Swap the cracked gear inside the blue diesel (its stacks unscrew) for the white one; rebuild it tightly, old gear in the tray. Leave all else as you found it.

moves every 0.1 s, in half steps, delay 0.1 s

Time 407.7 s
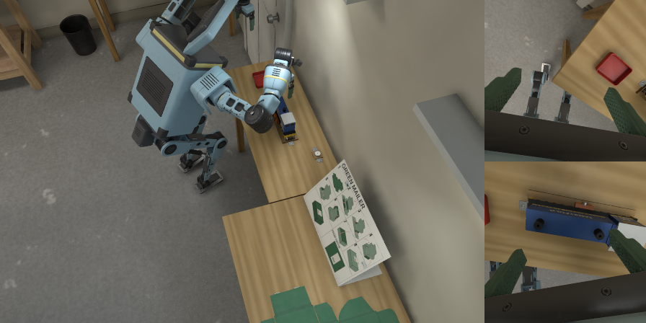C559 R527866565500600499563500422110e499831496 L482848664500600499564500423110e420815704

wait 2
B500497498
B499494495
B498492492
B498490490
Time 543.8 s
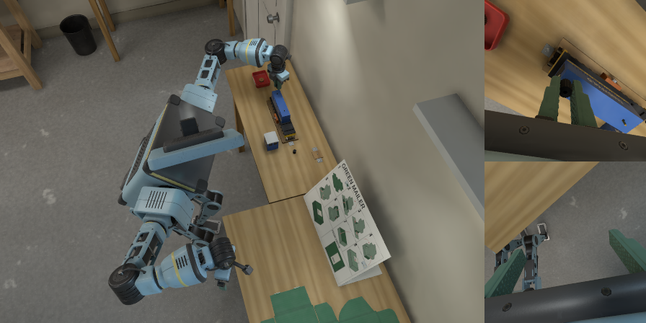C559 R469849342499600500481500402110e397807322 L523880581501600501567500426015e449837602

L499510486
hold
hold
hold
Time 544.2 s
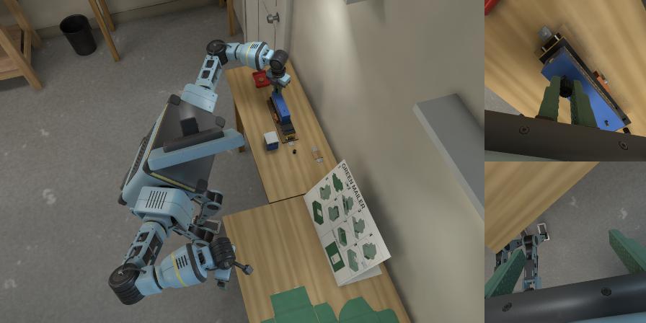C559 R469849342499600500481500402110e397807322 L522882576500600500580500439015e451838602

L500504502
L500506504
L500510504
L500514502
L500516500
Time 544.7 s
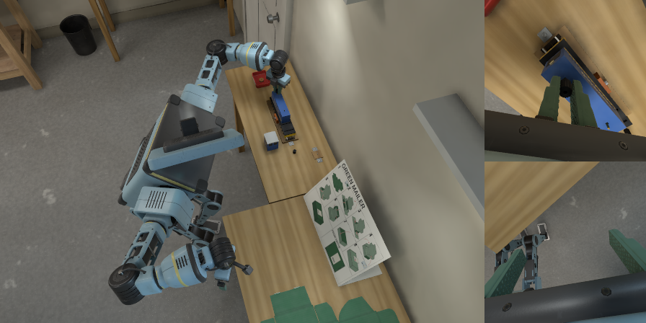C559 R469849342499600500481500402110e397807322 L522883577500600500580500439015e451838602

L500516502
L500510502
L500504502
L500504502500498500500
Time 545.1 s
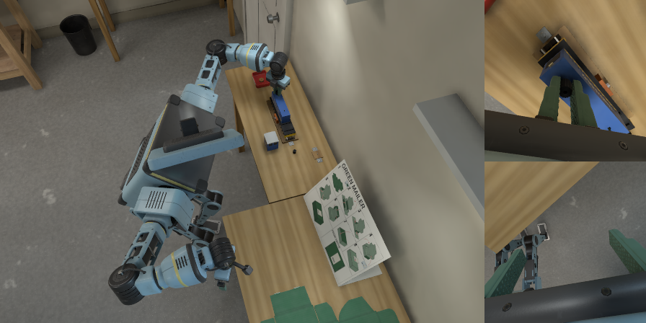C559 R469849341499600500481500402110e397807322 L522885577500600500579500439015e450838602

hold
hold
L500504502500546500500
L500504502500594500500
L500504502502614500500e498504502
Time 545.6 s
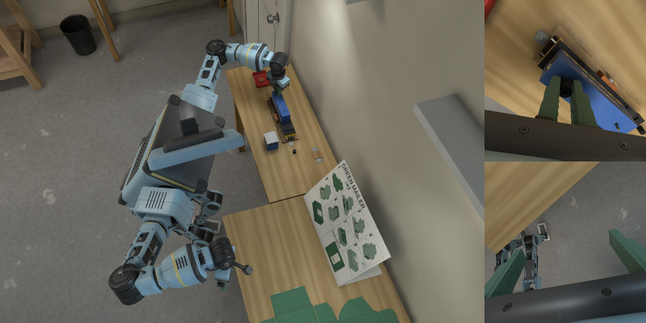C559 R469849341499600500481500402110e397807322 L522885577500600500564500423015e450838602

L500504502502614500500
L500504502500580500500
L500504502500534500500
hold
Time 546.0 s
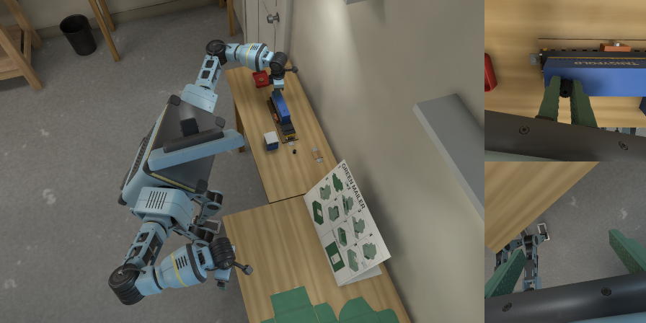C559 R469849342499600500481500402110e397808322 L522885577500600500504500400015e450838602

hold
L500504502500500500510
hold
L500502502
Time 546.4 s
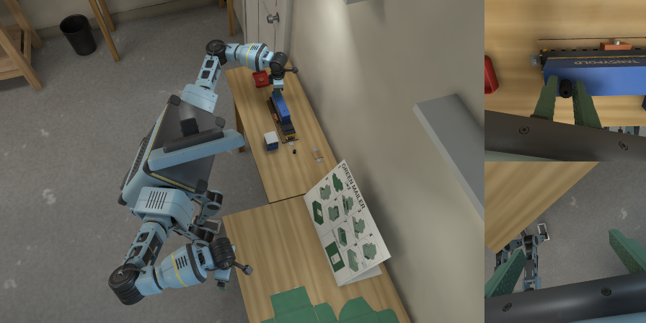C559 R469849342499600500481500402110e397808322 L522886577500600500503500400025e450838602

L500498504
L494498504
L482498499500500500492
L482500493
